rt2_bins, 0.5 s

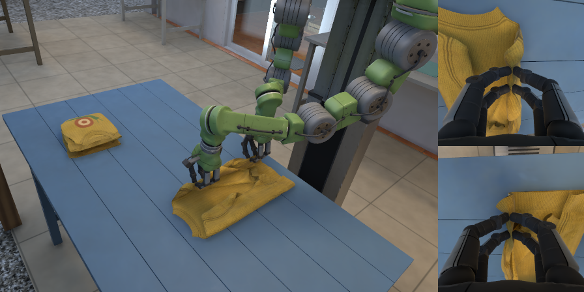R 293 -72 53, -1 -5 -100, 0 100 -5, 0, tips 18 -9 143, 18 5 142, -18 8 143, -18 -8 143. L 546 -62 69, 0 -17 -98, 0 -98 17, 0, tips 18 9 144, 18 -6 143, -18 -8 143, -18 8 144. Base. Camera 1064 535 775, -57 -58 -58, -76 64 10

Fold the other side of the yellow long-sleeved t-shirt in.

0 128 141 123 122 128 128 255 128 128 128 128 128 128 128 128 128 128 128 128 128 144 119 113 128 128 255 128 128 128 128 128 128 128 128 128 128 128 128 128 128 128
